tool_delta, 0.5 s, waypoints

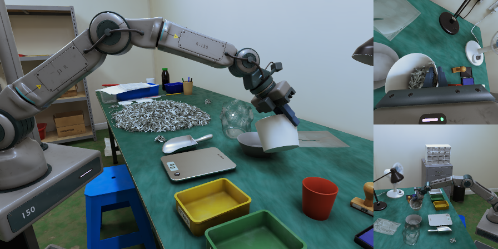R 298 222 640, 64 76 -9, 44 -47 -76, 9. Camera 389, -1 32 95, 100 4 0

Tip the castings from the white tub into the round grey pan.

R500500499500500500491
